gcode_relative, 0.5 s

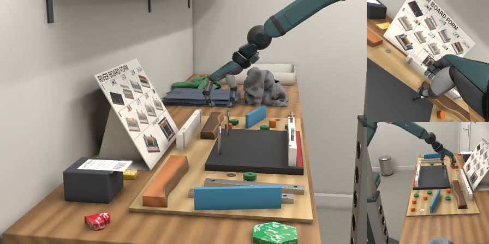R 112 -602 141, 8 -1 -100, -5 -100 1, 38, tips 15 20 124, 21 73 125, 4 73 125. Base. Camera 1733 -483 462, -96 -14 -23, -14 99 -1

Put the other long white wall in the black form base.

G91 G1 X-71.4 Y-90.1 Z-12.5 A1.5 B4.7 C0.1 S38.0
